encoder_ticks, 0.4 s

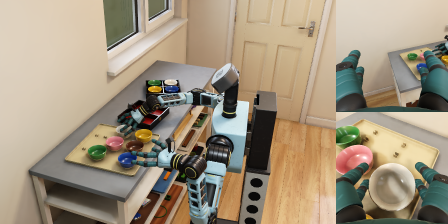R joints 66 49 -65 102 -126 48 -64, 637 -132 890, 71 39 -58, 48 -88 0, 84, tips 18 -50 131, 19 50 131, -19 53 130, -19 -53 130. L joints 4 36 73 142 -85 88 -101, 342 379 1131, 94 -32 -7, -33 -93 -14, 112, tips 19 66 131, 19 -66 131, -19 -66 131, -19 66 131. Torso joints 563. Base. Camera -5 1436 1928, 21 -85 -49, -97 -24 0
2797,2605,1305,3206,618,2595,1323,84,18,-50,131,19,50,131,-19,53,130,-19,-53,130,2089,2456,2884,3667,1085,3050,899,112,19,66,131,19,-66,131,-19,-66,131,-19,66,131,563,0,0,2048

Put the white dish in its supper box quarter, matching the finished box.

2853,2634,1341,3218,707,2653,1278,84,18,-50,131,19,50,131,-19,45,131,-19,-44,131,2089,2456,2884,3668,1086,3050,900,112,19,66,131,19,-66,131,-19,-66,131,-19,66,131,563,0,0,2048
